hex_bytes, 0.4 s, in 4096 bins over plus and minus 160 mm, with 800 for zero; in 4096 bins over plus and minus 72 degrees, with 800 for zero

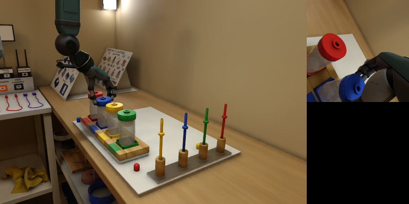R -187 262 864, 14 98 -11, 64 0 77, 54, tips 15 13 125, 21 83 125, 4 82 125. Base. Camera 418, 1 30 96, 100 -2 0

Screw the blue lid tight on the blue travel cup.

8278438007FD8007F297C800800800800800800800800800800800800
